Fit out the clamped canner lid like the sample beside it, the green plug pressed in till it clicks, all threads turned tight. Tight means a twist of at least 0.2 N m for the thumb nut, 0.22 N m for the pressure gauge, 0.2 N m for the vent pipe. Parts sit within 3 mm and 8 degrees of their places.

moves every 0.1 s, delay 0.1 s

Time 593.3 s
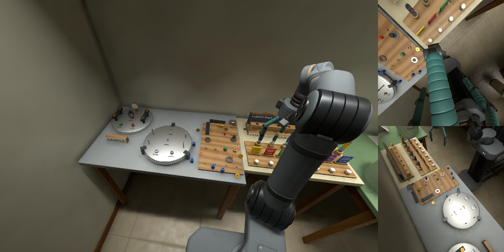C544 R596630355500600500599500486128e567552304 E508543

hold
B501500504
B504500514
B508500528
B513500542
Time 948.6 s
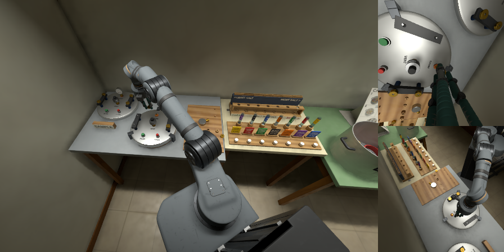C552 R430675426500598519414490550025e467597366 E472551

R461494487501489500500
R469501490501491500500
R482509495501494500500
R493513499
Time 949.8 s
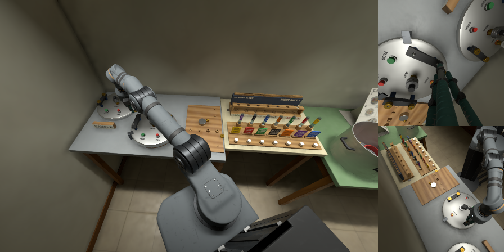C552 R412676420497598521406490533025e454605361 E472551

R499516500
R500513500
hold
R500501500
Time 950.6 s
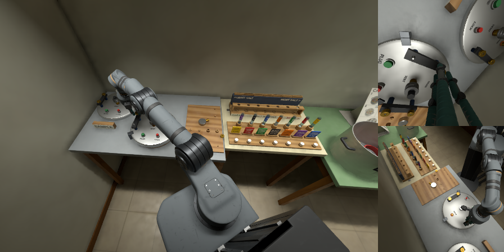C552 R412683419497598521406490533025e455607361 E472551

R500505500
R500506500
R500508500
R500510500
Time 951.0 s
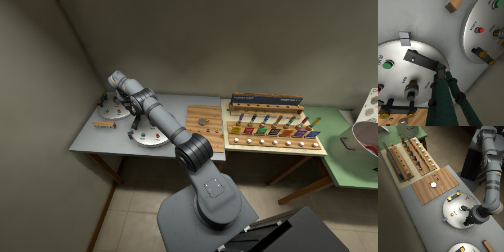C552 R411684420496598521406490533025e454608362 E472551

R500511501
hold
hold
hold
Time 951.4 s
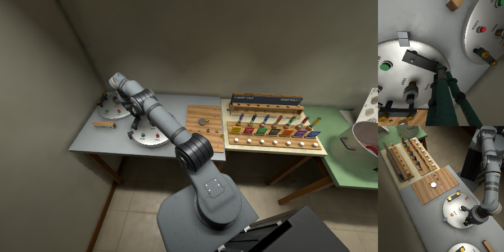C552 R412687419497598521406490533025e454609362 E472551

R500501499499523504500e500507500
R500501500499547509500
R500501500498557512500
R499501500498557513500
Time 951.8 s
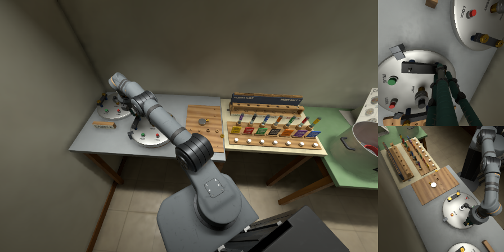C552 R412687420498598521430484569025e454611362 E472551

R499502499498557513500e503508502
R499502499499558513500
R499502499499558513500
R499502500498558514500
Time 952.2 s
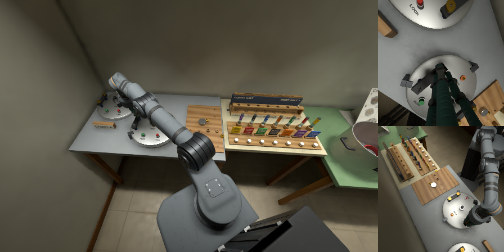C552 R412687419498598521508479597024e455614362 E472551

R499502500498558513500
R499502500498558513500e499503501
R499502500498558512500
R499502499499558512500e500500500
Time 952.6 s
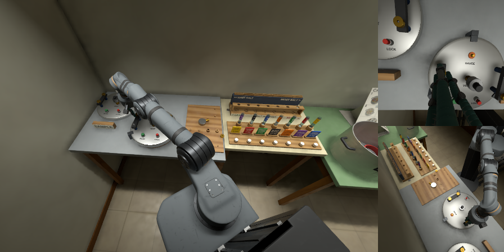C552 R412686420497598520587492548024e455615362 E472551

R499502500499558512500
R499502500499557513500e503501500
R499502500499558513500
R499502500499558513500e501497501
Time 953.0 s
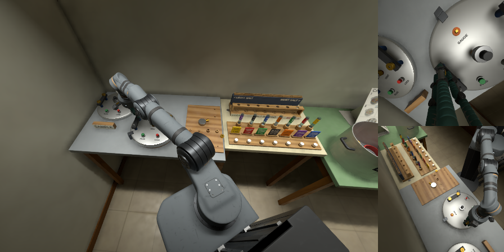C552 R412687420498598521597508476024e455617363 E472551

R498502500498557513500
R498502500498557513500e499499501
R498502500499558512500
R498502500499558512500e499499499
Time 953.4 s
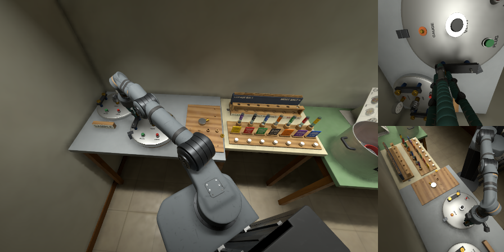C552 R412686419498598520533520408024e455615362 E472551

R499502500499557513500
R499502501498557513500e501499501
R499502501499557512500
R499502501499554511500
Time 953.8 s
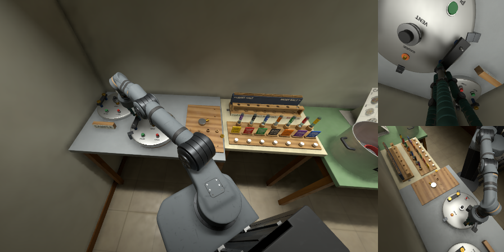C552 R412686419497598520459517410024e455615362 E472551

R499502501500534508500
R499502501500513503500
hold
R499501501500500500500
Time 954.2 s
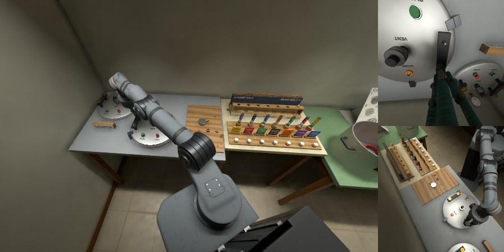C552 R411686419497598521425512435024e455617362 E472551

hold
R499502501500499500517
hold
hold
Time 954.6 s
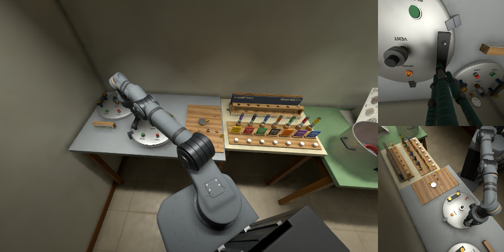C552 R412687419497598520425512435032e455617362 E472551

hold
hold
hold
R501501501500496499500
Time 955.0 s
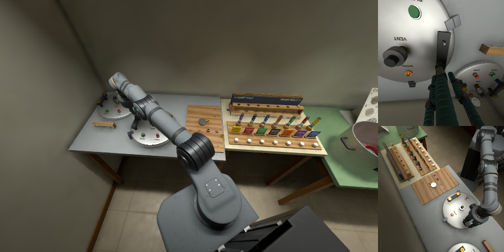C552 R412687419497598520425512435041e455617362 E472551

R501501501501477496500
R500501501501456492500
R502501501501445489500
R501501501502443489500
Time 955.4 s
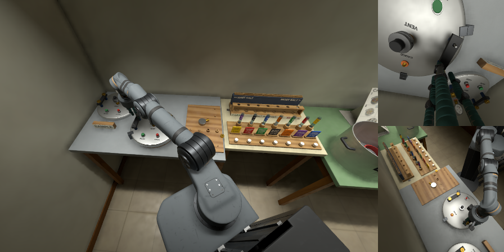C552 R412687419497598519471518406041e455614363 E472551

R500499501502443490500
R500499501502443490500
R499499500502443490500
R499500500502443490500
